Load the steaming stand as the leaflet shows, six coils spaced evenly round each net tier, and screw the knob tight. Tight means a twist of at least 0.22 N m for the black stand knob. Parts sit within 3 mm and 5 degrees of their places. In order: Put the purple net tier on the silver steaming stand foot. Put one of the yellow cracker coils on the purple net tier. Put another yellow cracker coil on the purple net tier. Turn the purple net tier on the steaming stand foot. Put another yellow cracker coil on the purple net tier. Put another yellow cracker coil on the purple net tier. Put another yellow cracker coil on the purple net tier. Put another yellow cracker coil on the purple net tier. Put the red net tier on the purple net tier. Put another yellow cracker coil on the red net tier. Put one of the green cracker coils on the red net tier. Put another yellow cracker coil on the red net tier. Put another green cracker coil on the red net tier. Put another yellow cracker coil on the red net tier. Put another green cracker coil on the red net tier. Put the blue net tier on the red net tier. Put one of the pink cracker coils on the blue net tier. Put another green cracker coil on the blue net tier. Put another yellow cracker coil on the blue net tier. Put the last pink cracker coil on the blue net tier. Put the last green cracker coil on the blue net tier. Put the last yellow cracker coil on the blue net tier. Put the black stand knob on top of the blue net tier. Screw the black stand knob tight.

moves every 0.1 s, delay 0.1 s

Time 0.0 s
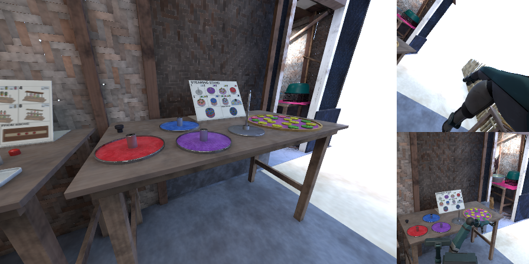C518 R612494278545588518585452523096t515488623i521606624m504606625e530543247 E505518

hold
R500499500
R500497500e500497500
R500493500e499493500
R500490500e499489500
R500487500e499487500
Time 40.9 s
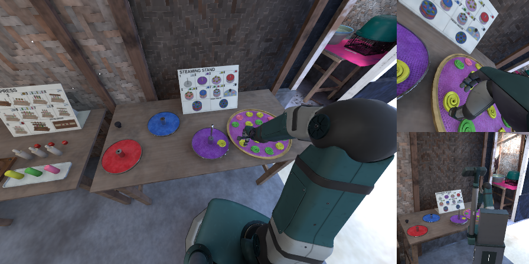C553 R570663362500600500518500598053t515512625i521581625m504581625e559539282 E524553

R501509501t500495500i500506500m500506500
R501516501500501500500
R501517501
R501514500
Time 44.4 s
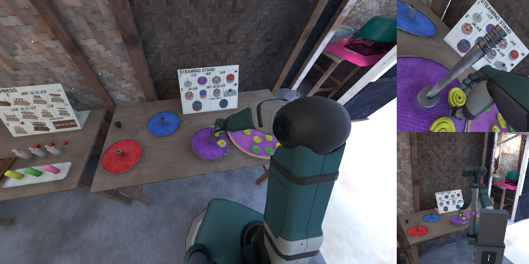C553 R531660372500600500487500599048t515514624i521578626m504577626e546542287 E524553

hold
hold
hold
R499499499500499500500
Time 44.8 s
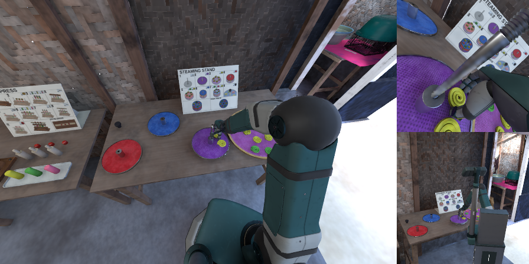C553 R530663373500600500487500599048t515514624i521578626m504577626e546543288 E524553

hold
hold
R500501500t499511499i500493499
hold
hold
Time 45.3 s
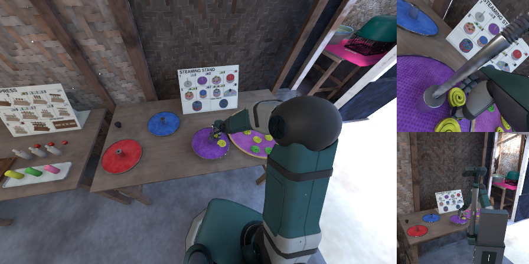C553 R530663372500600500486500599048t515514624i521578626m504577626e545543288 E524553

hold
R500500500500500500500t501506500i500497500m500498500
Rt501500500i499500500m500499500
Rt500498500i500502500m500502500
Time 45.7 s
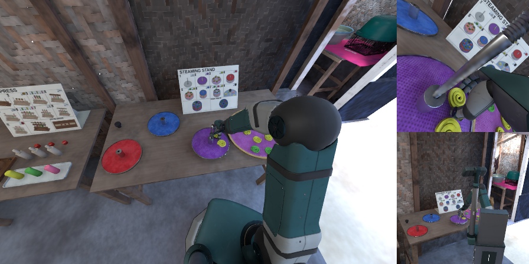C553 R530663372500600500486500599049t514513624i521578626m504577626e545543288 E524553

Rt500498500i500503500m500503500
hold
Ri500501500
R501498500
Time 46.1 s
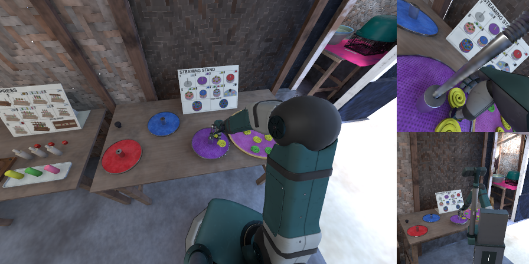C553 R530663372500600500486500599054t515511624i521581626m504580626e545543288 E524553

R501493500
R500489500t500501500
R500486499m500502500
R500489499m500501500
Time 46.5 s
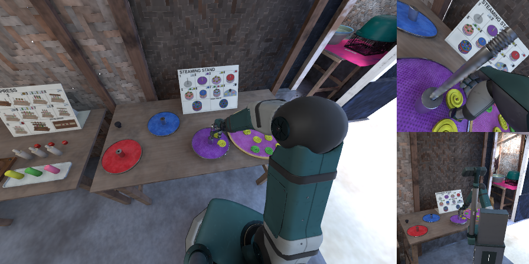C553 R530659372500600500486500599054t515511624i521581626m504580626e546541287 E524553

Rt500501500
hold
hold
R501498492t500505500i500495500m500494500
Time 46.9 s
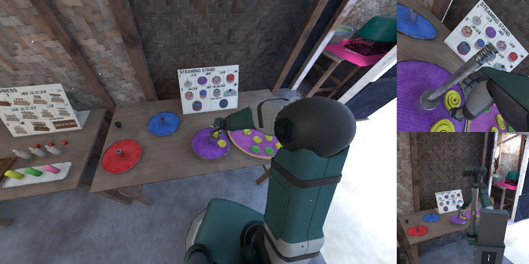C553 R530657372500600500486500599054t515512624i521581626m504581626e546540285 E524553

R502497482
R503497471t500505500i500495500m500494500
R504498463t500504500i500494500m500494500
R503499456500499500500t500504500i500494500m500494500
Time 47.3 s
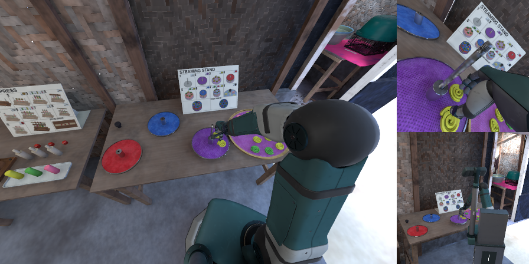C553 R531656363500600500486500599043t515517624i521576626m504574626e547538280 E524553

R500500454500498500500t500504500i500494500m500494500
R491500457499496500500t500504500i500493500m500494500
R482501464499493500500t500505500i500493500m500494500
R478510477499493500500t500505500i500493500m500494500
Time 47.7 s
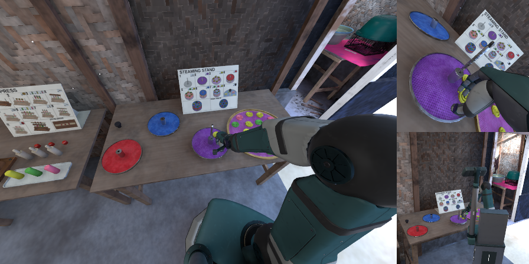C553 R529656344500600501482499598030t515522625i521567626m504567626e547532267 E524553

R480519489499494500500t500505500i500493500m500494500
R487521497t500505500i500493500m500494500
R494517499t500505500i500493500m500494500
R498509499t500506499i500493499m500494499
